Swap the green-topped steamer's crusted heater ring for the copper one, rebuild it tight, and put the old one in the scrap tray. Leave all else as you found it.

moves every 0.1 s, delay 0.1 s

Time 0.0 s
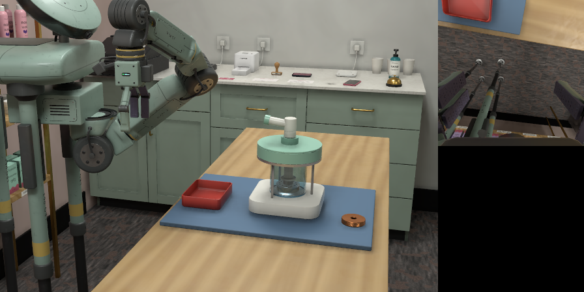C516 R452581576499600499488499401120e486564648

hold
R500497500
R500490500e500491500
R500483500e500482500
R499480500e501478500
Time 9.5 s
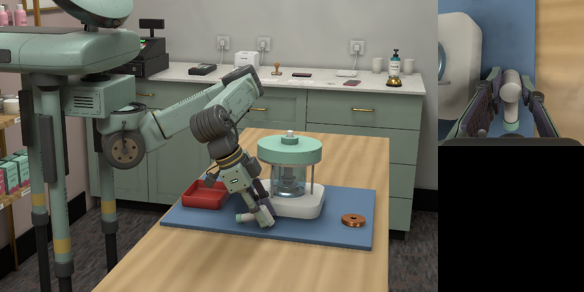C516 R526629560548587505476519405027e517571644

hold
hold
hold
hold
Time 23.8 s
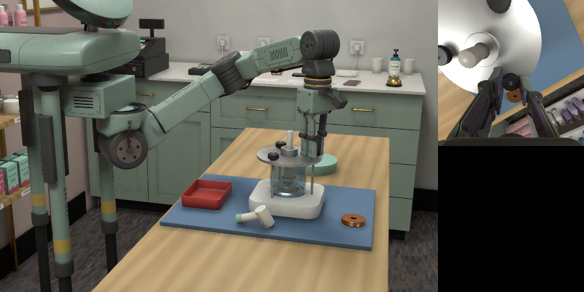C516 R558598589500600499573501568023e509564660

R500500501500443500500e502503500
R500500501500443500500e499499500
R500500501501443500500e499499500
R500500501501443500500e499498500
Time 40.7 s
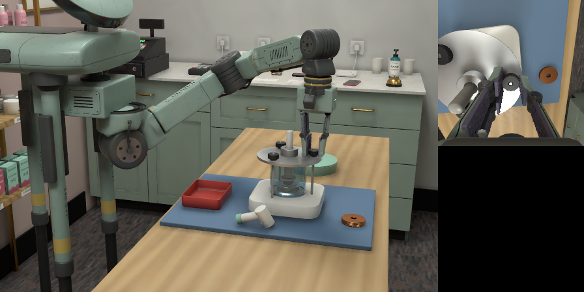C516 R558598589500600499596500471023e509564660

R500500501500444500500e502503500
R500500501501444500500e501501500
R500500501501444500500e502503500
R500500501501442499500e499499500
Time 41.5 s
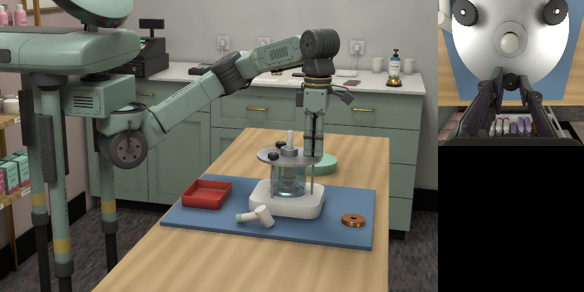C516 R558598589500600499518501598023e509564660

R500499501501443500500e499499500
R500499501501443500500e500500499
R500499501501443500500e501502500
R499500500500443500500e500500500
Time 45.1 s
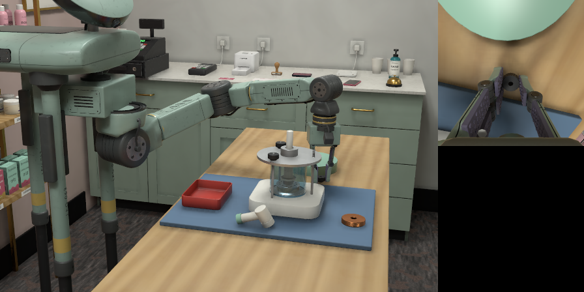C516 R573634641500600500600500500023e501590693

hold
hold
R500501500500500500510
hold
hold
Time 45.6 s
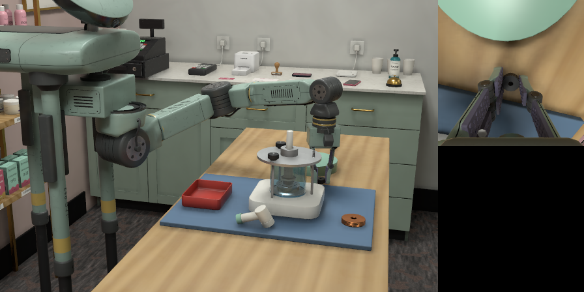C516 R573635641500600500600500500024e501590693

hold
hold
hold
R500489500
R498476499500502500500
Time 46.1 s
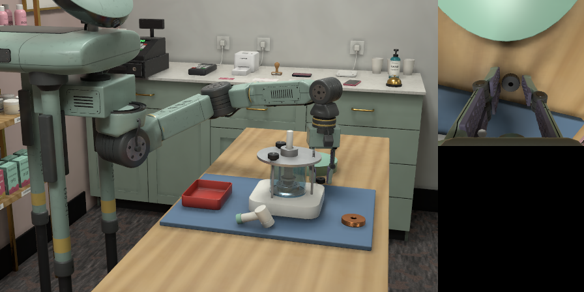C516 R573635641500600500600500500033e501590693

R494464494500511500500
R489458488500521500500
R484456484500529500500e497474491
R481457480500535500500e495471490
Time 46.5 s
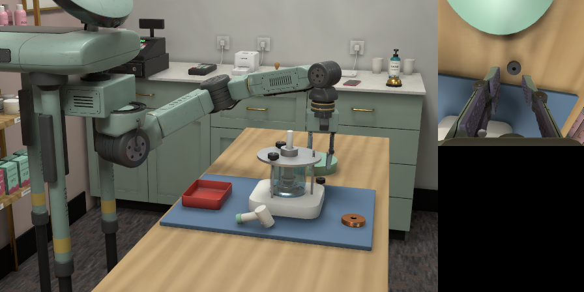C516 R570621639500600499599500485033e500584691

R479459477500540500500e498477490
R477462475500544501500
R475466474500548501500
R473470472500550500500e505492488
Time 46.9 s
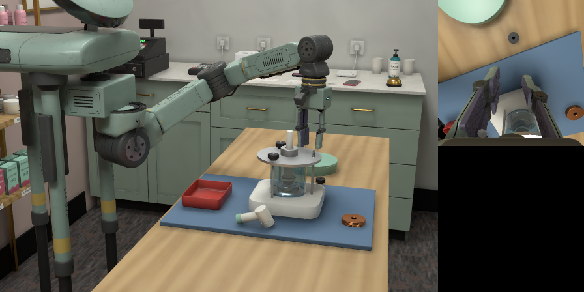C516 R562603630500600499575499434033e500575687

R472475471500552500500e500485489
R472481471500552501500e502489489
R473488472500551501500e506497489
R474494472500551501500e504496490
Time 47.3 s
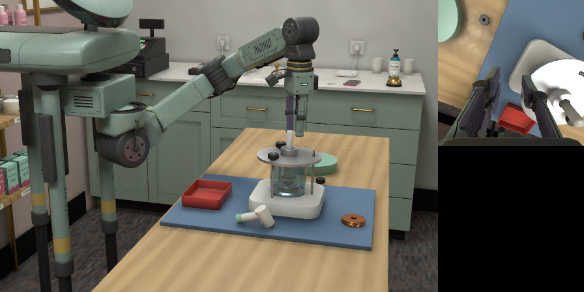C516 R550592617500600500509500400033e501570683

R479499477500542500500e504497492
R484501483500531500500
R491502491500517501500
hold
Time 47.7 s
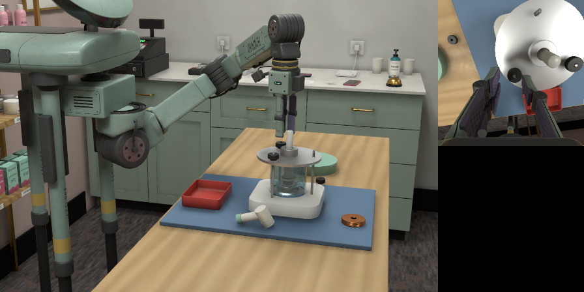C516 R541591607501600500449500414033e503570679

hold
R500500500499500500500
hold
R500502500
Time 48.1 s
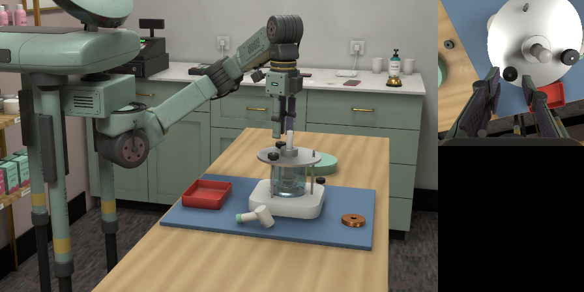C516 R540591607500600500445500417033e504570679

R501509501
R501517501
R500517500
R500513500
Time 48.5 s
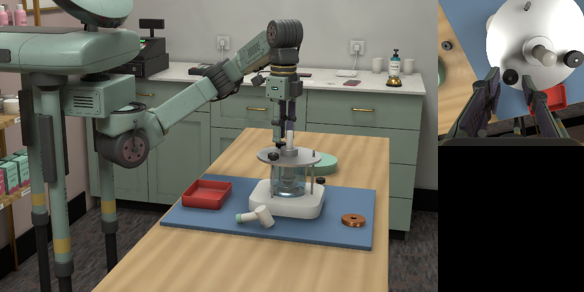C516 R540595607500600499445499417033e504573680

R500507500
hold
hold
R500500500500500500482
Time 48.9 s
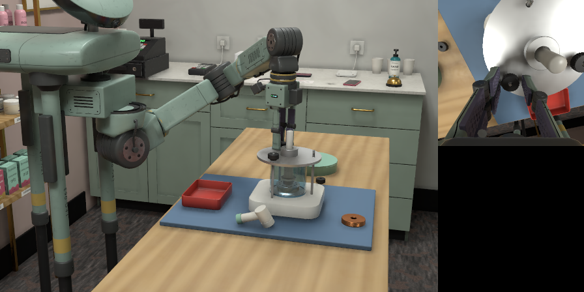C516 R540599607500600499445499417033e504575681

hold
hold
hold
hold
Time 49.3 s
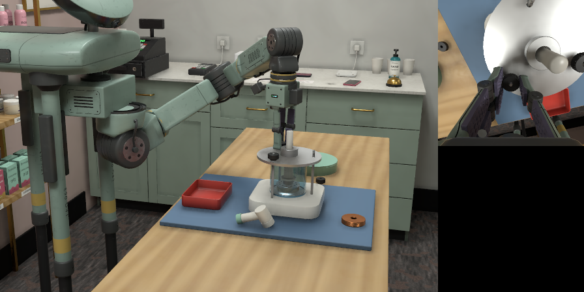C516 R540599607500600499445499417024e504575681

hold
hold
hold
hold
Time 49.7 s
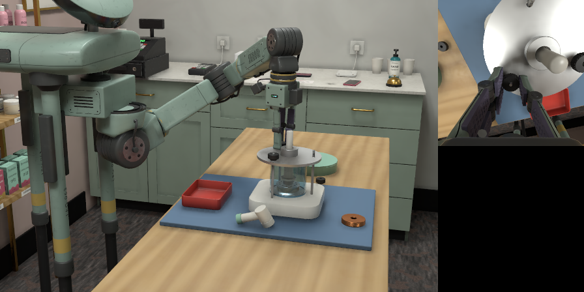C516 R540599607500600499445499417023e504575681

hold
R500499500500477500500
R500499499500454500490e486478502
R500499499500444500500
R500499500500444500500
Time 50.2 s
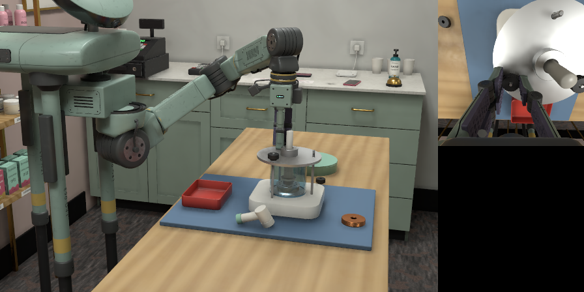C516 R540599607500600499485499401023e501570682

R500499500500443500500e491487500
R500499500501442500500e499497499
R500499500501443500500e499498499
R500499500500443500500e500499499
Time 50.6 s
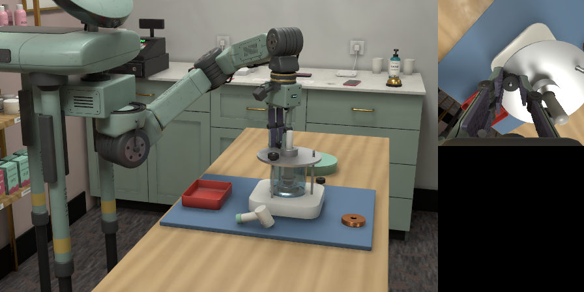C516 R540599607500600499564500423023e497565682

R500499500500444500500e502501499
R500499500500443500500e499498499
R500499500500443500500e500498498
R500499500500442500500e502501499
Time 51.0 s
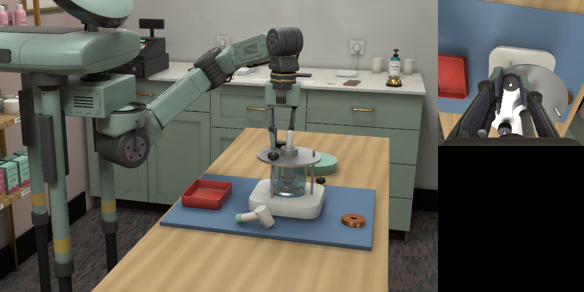C516 R540599607500600499600500495023e497564682

R500499500500443500500e500498499
R500499500500442500500e500499499
R500499500500442500500e501502500
R500499500500444500500e499498499
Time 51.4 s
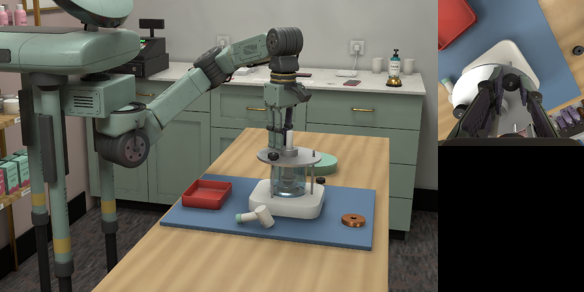C516 R540599607500600500570500572023e497564682

R500499500500444500500e500499499
R500499500500442500500e501502500
R500499500500443500500e499498500
R500499500500443500500e499498500
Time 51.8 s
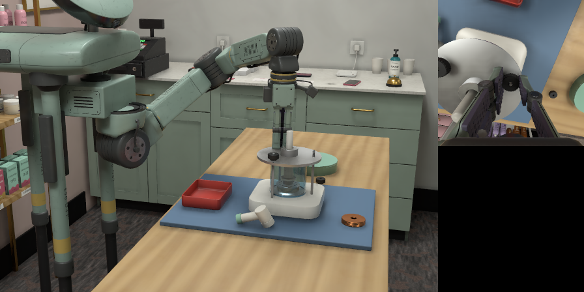C516 R540599607500600500494500600023e497564682

R500499500500443499500e501501500
R500499500500443499500e501502500
R500499500500443500500e501500499
R500499500500445500510e495493499
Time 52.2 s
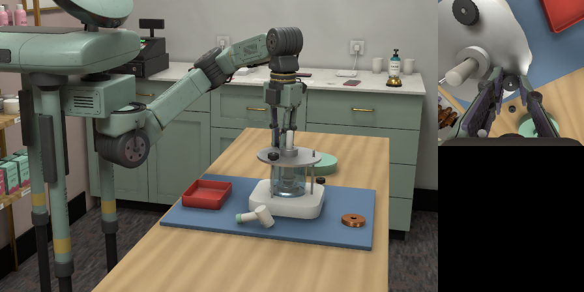C516 R540599607500600500422500563023e497564682

R500499500500462500508e495493499
Re500500500
R500500500500516500500
R500500500500542500500
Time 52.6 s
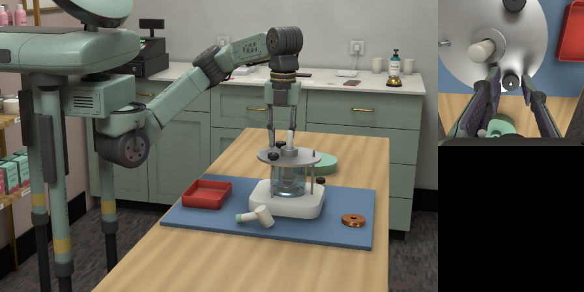C516 R540598607500600500404500526031e496563682

R500501500500554500500e518526499
R500501500500557500500
R500501500501558500500e509513498
R500500500501557500500e501501499
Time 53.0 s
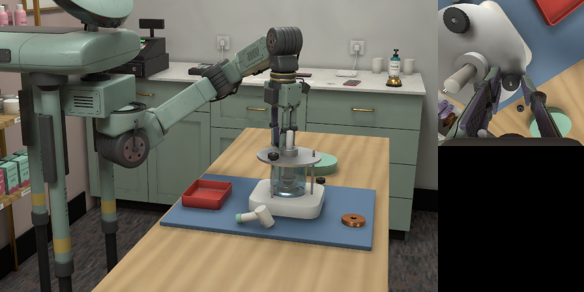C516 R540598607500600499451501587031e503573682

R500499500500556500500e499497499
R500500500500557500500e499498500
R500500500500557500500e499498500
R500500500500558500500e499498500
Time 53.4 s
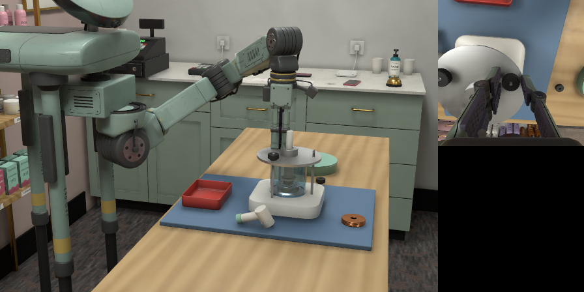C516 R540598607500600500531500595031e503573681

R501500500500557500500e501501499
R501500500500557500500e500499499
R500500500500556500500e501501499
R499500500500557500500e501500499
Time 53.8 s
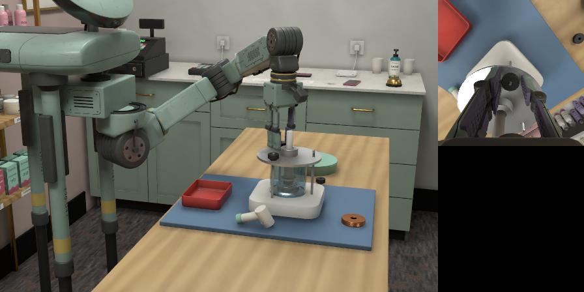C516 R540598607500600500592500540031e503572681

R500500500500557500500e500499499
R500500500501558500500e501501499
R500500500501557500500e500499499
R500500499500557501500e501500499
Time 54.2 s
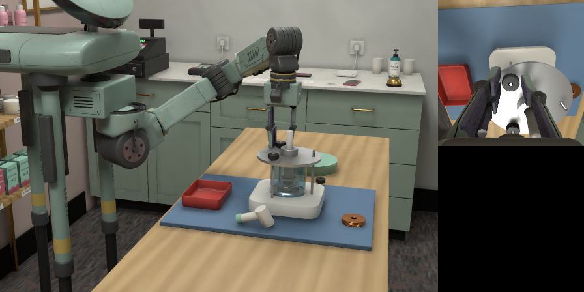C516 R540598607501600500591499458031e503573681

R500500500500556501500e501500499
R500500500500556500500e500500500
R500500500500556500500e501502500
R499500500500557500500e500499500
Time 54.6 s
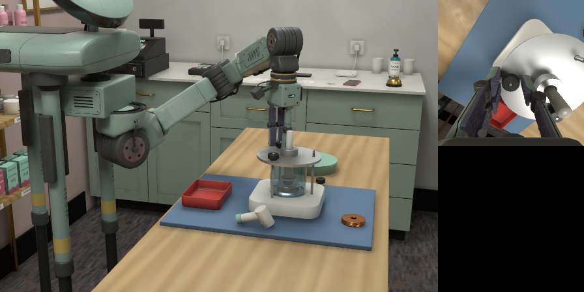C516 R540598607500600500531500405031e503573681

R500500500500558500500e501500499
R500500500500555500500e499499500
R500500500500542500500
R500500500500527500500
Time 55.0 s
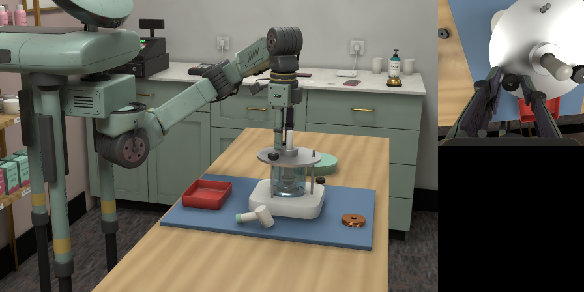C516 R540598607500600500453500412031e503573681

R500500500500513500500
hold
hold
R499500500500496500484
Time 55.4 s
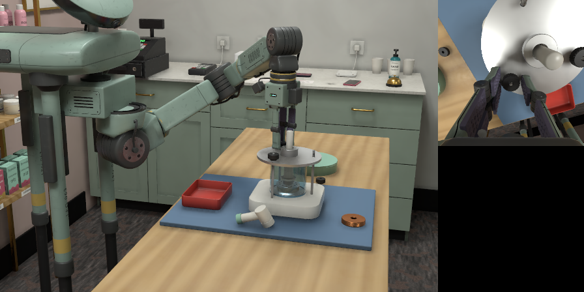C516 R540598607500600499439500421031e504575681

R499500500500489500500
R500500500500471500500e491485502
R500500499500453500500
R500500499500445500500
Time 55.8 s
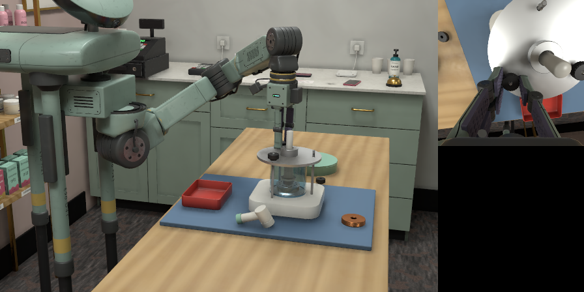C516 R540598607500600500465500406024e503572681

R500500500500443500500
R500500500500443500500e491487500
R500500500500443500500e498497500
R500500500500443500500e500500500
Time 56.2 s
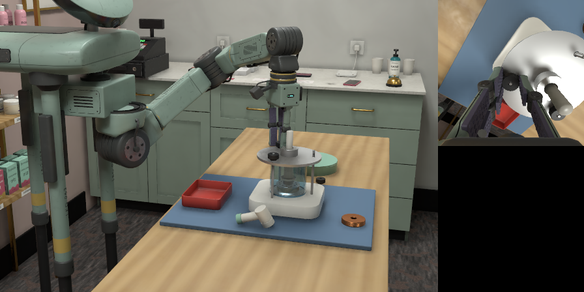C516 R540598607500600500545500411023e497564682

R500500500500442500500e500500500
R500500500500443500500e500501500
R500500500500442500500e500500500
R500500500500443500500e500500500
